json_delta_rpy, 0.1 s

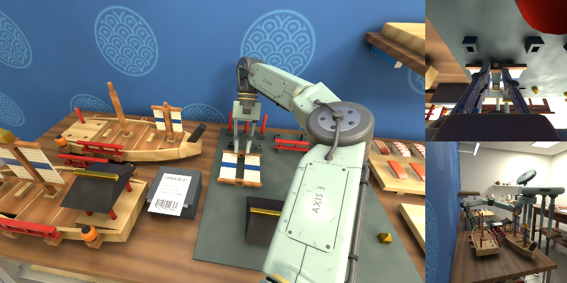R 715 195 51, -47 -17 -87, 33 -94 0, 23. Base. Head 29 40. Camera 231 41 497, 67 37 -65, 48 -88 0

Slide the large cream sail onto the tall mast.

{"arm": {"position": {"x": -2.1, "y": 2.1, "z": 20.3}, "rotation": {"roll": 0.8, "pitch": -2.4, "yaw": 0.0}, "grip": 0.10}}
